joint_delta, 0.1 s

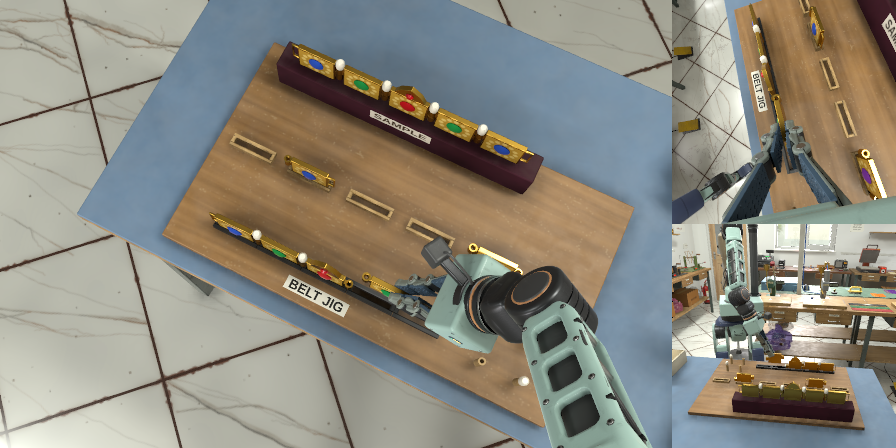R joints 1 38 0 103 44 38 74, 566 115 114, 15 43 -89, 94 -34 0, 7. Torso joints 436. Base. Camera 408 189 1039, 25 3 -97, 12 -99 0

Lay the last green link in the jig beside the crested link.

R493502509511510483498493 B500500500
